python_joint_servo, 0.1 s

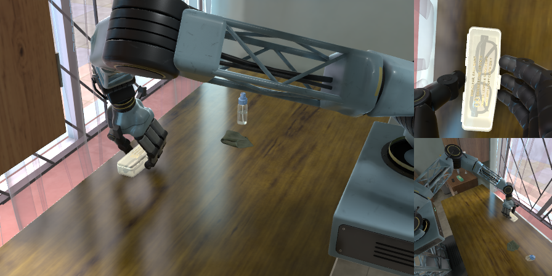R joints -35 72 -62 97 -123 -45 -45, 760 -150 37, 2 -35 -94, -100 -4 0, 51, tips 0 -38 176, 30 31 177, 0 36 178, -30 36 178. Torso joints 484. Camera 70 902 752, 37 -80 -48, -91 -42 0
arm.servo_j([-0.617, 1.256, -1.076, 1.693, -2.150, -0.783, -0.786])
arm.gripper.move(0.051)
arm.move_thumb(0.000, -0.038, 0.176)
arm.move_index(0.030, 0.031, 0.177)
arm.move_middle(0.000, 0.036, 0.178)
arm.move_ring(-0.030, 0.036, 0.178)
torso.move(0.484)

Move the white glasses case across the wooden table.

arm.servo_j([-0.618, 1.253, -1.077, 1.695, -2.150, -0.783, -0.788])
arm.gripper.move(0.052)
arm.move_index(0.030, 0.032, 0.177)
arm.move_middle(0.000, 0.037, 0.178)
